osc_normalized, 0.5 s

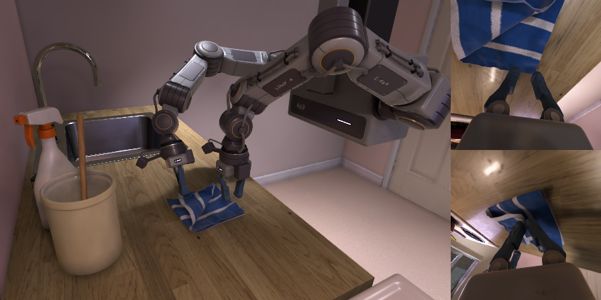R 454 -70 44, -8 46 -88, -16 -88 -45, 1. L 361 16 57, 0 0 -100, -100 -8 0, 18. Base. Camera 679 550 440, -44 -80 -39, -88 47 3

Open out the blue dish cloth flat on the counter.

[0.000, 0.000, 0.000, 0.000, 0.000, 0.000, 1.00, -0.029, -0.003, -0.210, 0.000, 0.000, 0.047, 0.49, 0.000, 0.000, 0.000]
